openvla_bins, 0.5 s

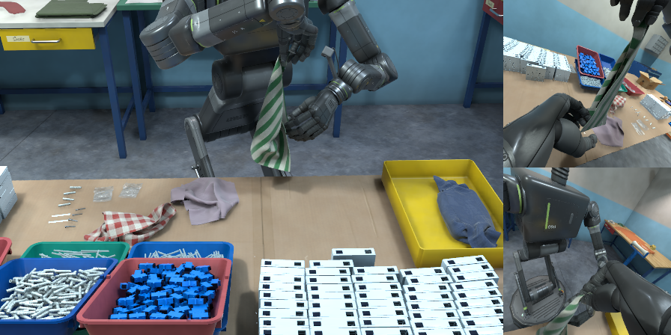R 75 -260 1226, -16 67 72, 53 -56 64, 0, tips 12 43 125, 20 52 126, 4 51 127, -13 47 122, -28 49 109. L 91 -112 1365, -85 43 30, 3 -54 84, 22, tips 15 -29 124, 21 -65 125, 4 -66 125, -12 -66 122, -27 -68 109. Base. Camera 808, -1 -85 -53

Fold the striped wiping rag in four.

128 128 128 128 128 128 0 128 128 128 128 128 128 128 128 128 128 128 128 128 128 128 121 127 129 128 110 121 58 128 128 128 128 128 128 128 128 128 128 128 128 128 128 128 128 128 128
